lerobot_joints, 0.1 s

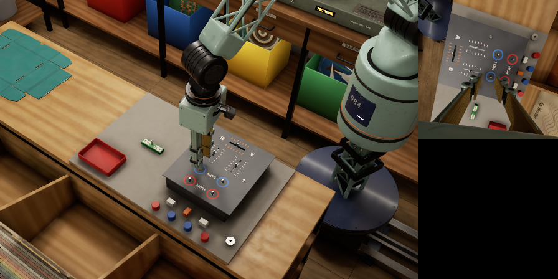R joints -2 41 100 0 40 58, 821 32 123, 0 0 -100, 82 57 0, 40. Torso joints 166. Base. Camera 1253 761 1154, -35 -56 -75, -87 49 4
{"j1.pos": -2.3, "j2.pos": 40.8, "j3.pos": 99.7, "j4.pos": 0.1, "j5.pos": 39.6, "j6.pos": 57.5, "grip.pos": 23, "t1.pos": 165.6, "forward.pos": 0.0, "left.pos": 0.0, "turn_left.pos": 0.0}

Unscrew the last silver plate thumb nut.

{"j1.pos": -0.8, "j2.pos": 40.6, "j3.pos": 100.3, "j4.pos": 0.2, "j5.pos": 39.2, "j6.pos": 75.0, "grip.pos": 23, "t1.pos": 165.6, "forward.pos": 0.0, "left.pos": 0.1, "turn_left.pos": 0.0}
